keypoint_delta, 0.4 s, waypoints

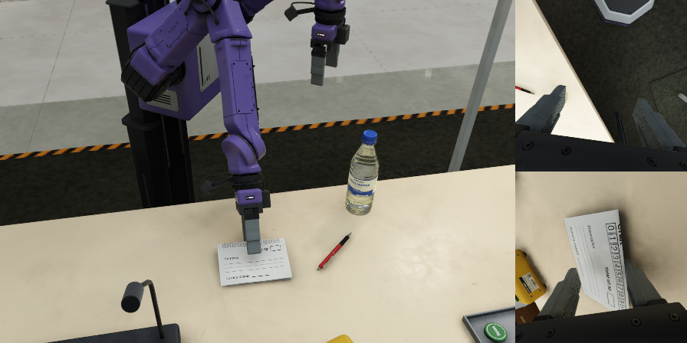R -16 787 743, 8 82 -57, -12 57 81, 60. L 157 548 1083, 0 100 0, 42 0 91, 94. Camera 821, 0 62 78, 100 0 0

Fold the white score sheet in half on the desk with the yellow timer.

R504479472494549536486516594 L500500500
